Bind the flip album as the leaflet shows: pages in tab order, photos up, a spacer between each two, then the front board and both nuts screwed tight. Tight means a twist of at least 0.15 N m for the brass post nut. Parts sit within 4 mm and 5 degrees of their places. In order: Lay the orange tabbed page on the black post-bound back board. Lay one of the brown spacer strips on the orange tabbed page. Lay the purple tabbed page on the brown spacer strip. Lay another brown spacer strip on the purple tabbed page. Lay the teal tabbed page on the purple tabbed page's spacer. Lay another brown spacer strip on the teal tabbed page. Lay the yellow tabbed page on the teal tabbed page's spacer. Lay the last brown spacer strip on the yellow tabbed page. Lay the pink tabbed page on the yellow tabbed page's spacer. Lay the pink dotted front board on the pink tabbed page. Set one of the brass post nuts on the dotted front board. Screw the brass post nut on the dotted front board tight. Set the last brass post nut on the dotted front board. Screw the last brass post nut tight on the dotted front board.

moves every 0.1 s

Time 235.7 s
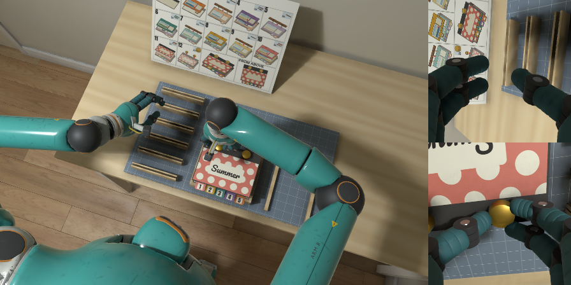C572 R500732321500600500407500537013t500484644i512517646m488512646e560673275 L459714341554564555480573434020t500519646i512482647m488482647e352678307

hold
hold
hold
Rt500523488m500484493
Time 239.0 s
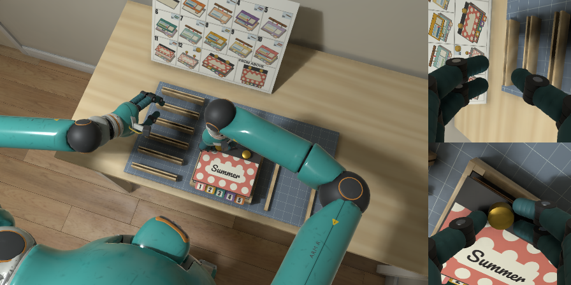C572 R499732320499600501595501532023t500480646i512520647m488520647e560666276 L459714340554564555480573434020t500519646i512482647m488482647e352678307

R501501500500502499500t500506500i500495500m500495500
R501501500500507500500t500502500i500494500m500495500
R501501500500514500500t500501499i500499500m500494500
R501501500500527500500t500505498i500497499m500498499
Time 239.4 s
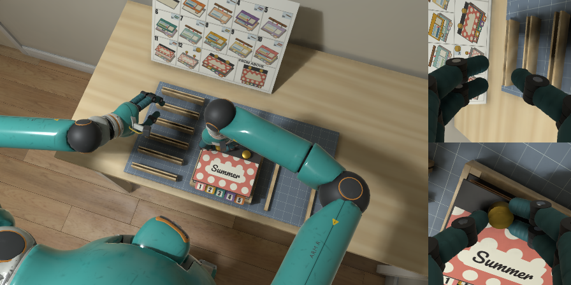C572 R499732320499600500598500522018t500481646i512516647m488516647e560666276 L459714340554564555480573434020t500519646i512482647m488482647e352678307

R500501500500540500500t500509497i500496498m500497498
R500501501500547500500t500512495i500493497m500495497
R501501501500549500500t500512496
R501501500500550500500t500511496
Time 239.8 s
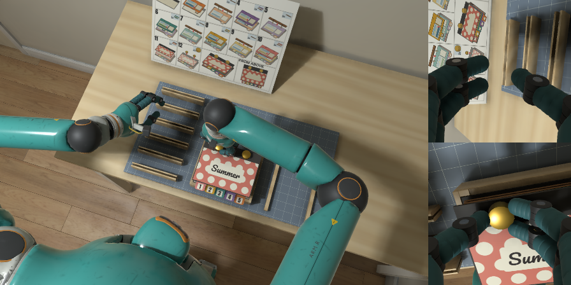C572 R499732321500600500587501450016t500483646i512516647m488515646e560668276 L459714340554564555480573434020t500519646i512482647m488482647e352678307

R501501500500551500500
R502501500500551500500e500499500
R502501500500547500500
R501501500500529500500
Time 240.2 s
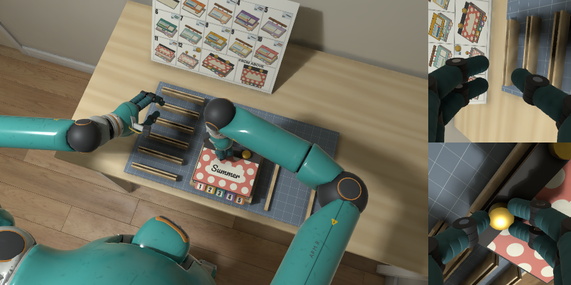C572 R499732321500600501535501406016t500483646i512515646m488516646e560668276 L459714341554564555480573434020t500519646i512482647m488482647e352677307

R501501499500511500500
hold
hold
Rt500513495i500493497m500492497
R501501499499501500500t500521491i500486495m500486495
